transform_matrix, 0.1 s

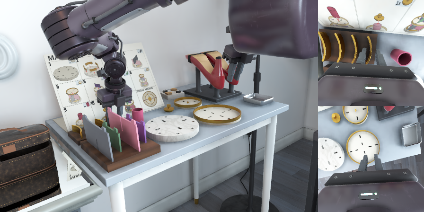R 386 -156 152, 34 -3 -94, -9 -100 0, 20. L 566 240 36, 27 2 -96, 9 -100 0, 28. Base. Camera -330 567 389, 82 -47 -32, -51 -86 -6
right matrix: 0.937 -0.086 0.338 0.386 -0.080 -0.996 -0.030 -0.156 0.339 0.001 -0.941 0.152; gripper: 0.020
left matrix: 0.960 0.091 0.265 0.566 0.088 -0.996 0.023 0.240 0.266 0.001 -0.964 0.036; gripper: 0.028
base: 0.000 0.000 0.000

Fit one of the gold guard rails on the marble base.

left matrix: 0.960 0.092 0.266 0.566 0.089 -0.996 0.023 0.239 0.267 0.002 -0.964 0.036; gripper: 0.000
